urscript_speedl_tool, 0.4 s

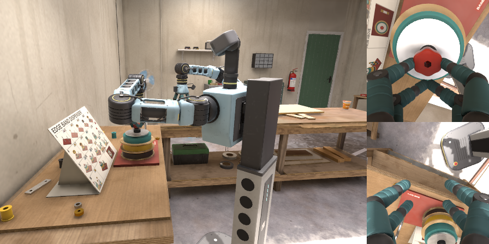R -6 250 1283, 0 100 0, 51 0 -86, 50, tips 19 -33 131, 19 33 131, -19 32 131, -19 -33 131. L -224 306 1069, 0 100 -1, 85 0 53, 30, tips 19 23 130, 19 -23 131, -19 -6 125, -19 5 126. Base. Camera 1322, 0 26 97, 100 -2 0

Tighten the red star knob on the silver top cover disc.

speedl(in_tool([-0.001, 0.000, 0.000, 0.00, 0.00, 0.00]), a=5) # right
rq_move(141) # right
set_thumb([0.000, 0.000, 0.000]) # right
set_index([0.000, 0.000, 0.000]) # right
set_middle([0.000, 0.000, 0.000]) # right
set_ring([0.000, 0.000, 0.000]) # right
speedl(in_tool([0.015, -0.035, 0.001, 0.00, 0.01, 2.12]), a=5) # left
rq_move(221) # left
set_thumb([0.000, 0.000, 0.000]) # left
set_index([0.000, 0.000, 0.000]) # left
set_middle([0.000, 0.000, 0.000]) # left
set_ring([0.000, 0.000, 0.000]) # left
set_base([0.000, 0.000, 0.000])
